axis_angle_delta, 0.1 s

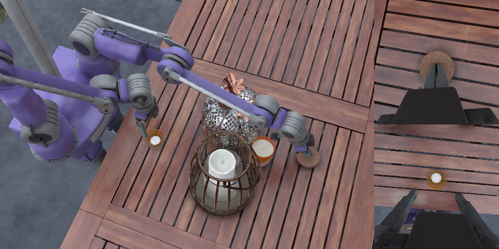R 265 -15 170, 0 0 -100, 0 -100 0, 80. L 814 118 47, 39 10 -91, 25 -97 0, 3. Camera 659 -505 1410, -20 39 -90, 93 36 -5

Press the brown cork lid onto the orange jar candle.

right position: 0.0 0.0 0.0
left position: 0.0 0.0 0.7; gripper: 0.0
